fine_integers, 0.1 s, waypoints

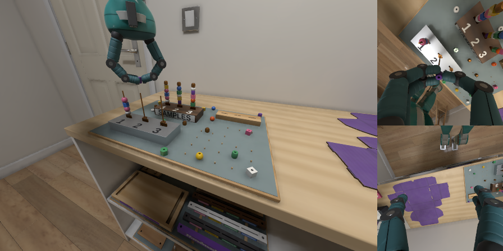R 370 -171 388, 0 0 -100, 0 100 0, 126, tips 0 -75 146, 12 74 147, -12 74 147. L 369 316 137, -4 1 -100, 84 -55 -4, 2, tips 0 12 130, 12 -7 130, -12 -8 131. Base. Head 34 29. Camera 178 51 192, 73 49 -48, 56 -83 0
36997,-17139,38777,-20,-31383,-17,12610,0,-7491,14558,1151,7366,14673,-1152,7366,14673,36854,31650,13674,-27358,-14840,435,195,0,1151,12958,1152,-721,13049,-1152,-786,13088,0,0,0,5929,5037

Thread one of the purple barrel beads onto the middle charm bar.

37072,-17133,38757,-13,-31411,-10,12610,0,-7487,14560,1152,7360,14675,-1151,7360,14675,36563,32180,13620,-27362,-14718,490,0,0,1008,12906,1151,-608,12988,-1151,-600,13005,-78,-19,1,5910,4909
